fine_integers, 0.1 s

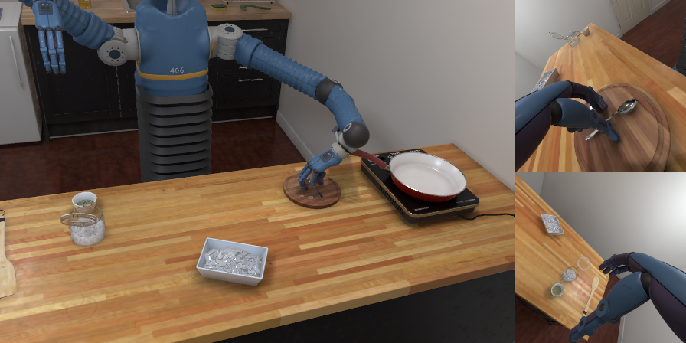R 659 -432 1363, 0 0 -100, 100 0 0, 116, tips 15 -27 139, 23 111 142, 6 111 142, -11 112 137. L 831 338 935, -17 -1 -99, -11 99 1, 50, tips 15 -9 144, 24 -74 142, 7 -74 142, -9 -32 71. Camera 2010 -362 1893, -76 31 -57, 33 94 8
65876,-43181,136313,-22205,-22202,-7,11620,1503,-2702,13872,2305,11071,14223,606,11097,14214,-1055,11151,13746,83109,33819,93487,1623,-29707,6,4968,1461,-915,14389,2408,-7398,14226,658,-7368,14241,-882,-3188,7058

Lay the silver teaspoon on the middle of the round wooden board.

65860,-43196,136316,-22197,-22198,-12,11620,1502,-2701,13872,2305,11069,14224,606,11094,14215,-1056,11148,13747,83091,33755,94606,1622,-29705,4,4950,1471,-888,14407,2405,-7349,14220,590,-7347,14238,-883,-3178,7006
